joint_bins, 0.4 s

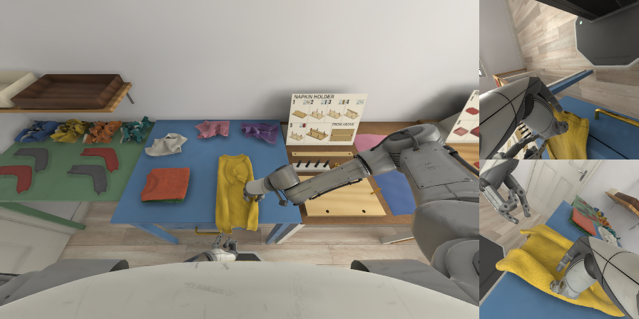R joints 60 47 -114 115 16 -19 39, 409 -59 816, 0 0 -100, 9 100 0, 11, tips 15 31 134, 16 71 136, 7 47 80, -11 43 71. L joints -24 30 -65 125 -23 -47 -71, 249 59 801, 82 1 -58, 32 82 47, 11, tips 15 -31 134, 17 -70 136, 7 -47 80, -11 -43 72. Torso joints 840. Base. Head 0 54. Camera 126 0 1529, 59 0 -81, 0 -100 0

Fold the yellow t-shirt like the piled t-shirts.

123 125 129 121 127 130 126 30 128 128 128 128 128 128 128 128 128 128 128 128 101 126 153 121 124 185 154 41 127 132 128 127 125 128 128 128 128 128 128 128 128 128 128 128 128 128
